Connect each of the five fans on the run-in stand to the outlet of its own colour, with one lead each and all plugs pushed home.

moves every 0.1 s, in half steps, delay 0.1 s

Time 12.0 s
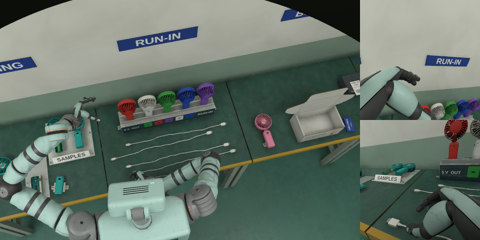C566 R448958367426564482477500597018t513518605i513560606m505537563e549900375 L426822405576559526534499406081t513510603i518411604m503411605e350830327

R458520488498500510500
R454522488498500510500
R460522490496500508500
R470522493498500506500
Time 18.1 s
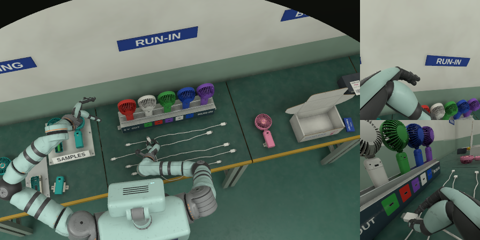C566 R472955420461557572589502546005t514526604i513551606m505538553e537911367 L426822405576559526534499406081t513510603i518411604m503411605e350830327

R504506550500534500500t500509497i501490497
R492508544500528500500t501511497i502488496
R491506536500518500500t501512496i502487495
R493500526t501514496i502485495
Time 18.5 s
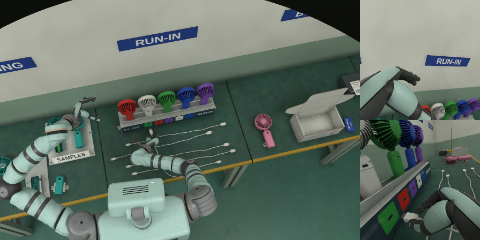C566 R474958433482557580598502520005t514527604i513551606m505538553e523910368 L425822405576559526534499406081t513510603i518411604m503411605e350830327

R497498514t501515495i503484494
Rt501511497i502489497
Rt500507498i501493498
Rm500500501
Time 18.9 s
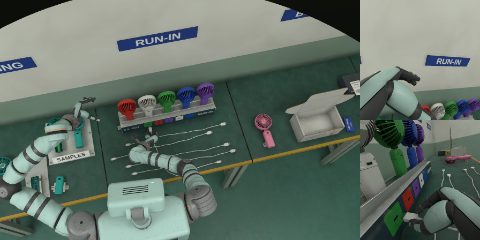C566 R473958436483557580598502519005t514527604i513551606m505538553e519909368 L426822405576559526534499406081t513510603i518411604m503411605e350830327

Ri501492497
R498496500500502498500
R494494500
R492494500498502496500
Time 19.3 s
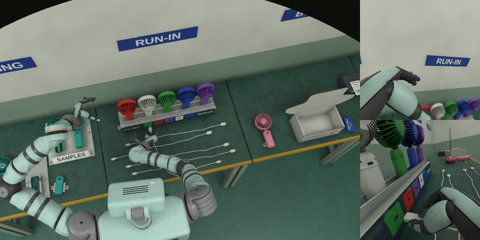C566 R472958436484558580598502518006t513526604i513551606m505538553e518909368 L425822405576559526534499406081t513510603i518411604m503411605e350830327

R494494500
R498496500
hold
hold
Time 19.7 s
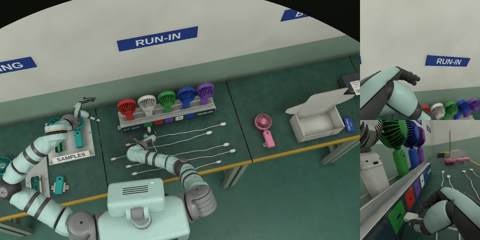C566 R471958436486559580598500518006t513526604i513551605m505538553e515908368 L425822405576559526534499406081t513510603i518411604m503411605e350830327

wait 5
R502494502
R500492506498498498500
R500496506
R502502504
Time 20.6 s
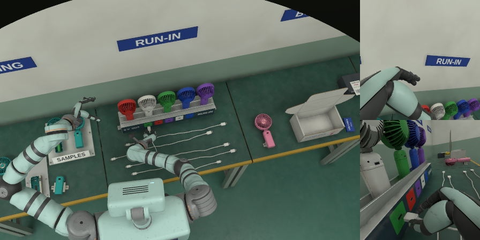C566 R471957437486559579598499518006t513526604i513551605m505538553e515908368 L425822405576559526534499406081t513510603i518411604m503411605e350830327

R504504504
R502502504
R502498504
hold
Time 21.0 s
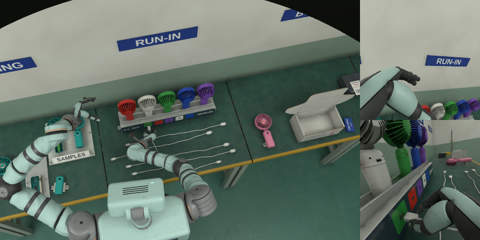C566 R471959438486559579598499518006t513526604i513551605m505538553e514908368 L425822405576559526534499406081t513510603i518411604m503411605e350830327

R500496504t500509498i501491498
Rt501511497i502489497
R502496504t501512496i502488496
Rt502514496i502486496m500500499
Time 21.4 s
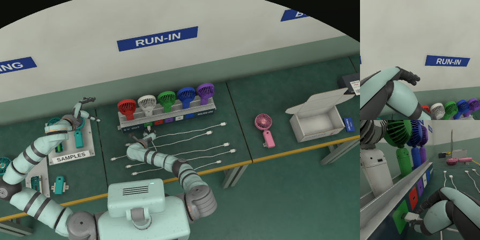C566 R470958439486559579598499518006t512526604i513551606m505538553e513907368 L425822404576559526534499406081t513510603i518411604m503411605e350830327

Rt502515495i502485495
Rt503516495i503484494
R502496502
R502496498t503515495
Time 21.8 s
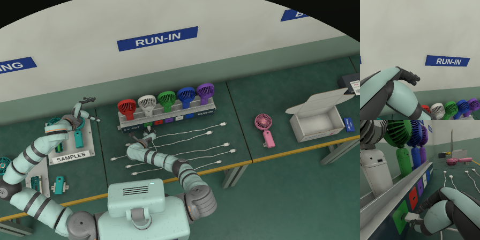C566 R471958439486560579598499518005t512527604i513551606m505538553e513907368 L425822405576559526534499406081t513510603i518411604m503411605e350830327

R504498492
R504498488e510498504
R505496486t501511497i501490497e510498504
Rt501507498i500493498
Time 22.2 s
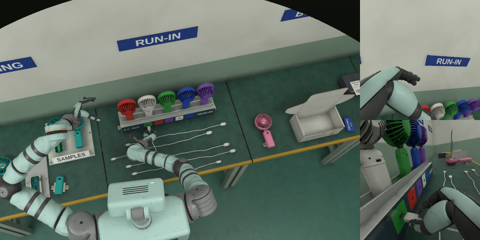C566 R471959438486559579598499519005t513526604i514550606m505538553e515907368 L425822405576559526534498406081t513510603i518411604m503411605e350830327

Rt501508498m500500501
hold
hold
R502494502500498502500
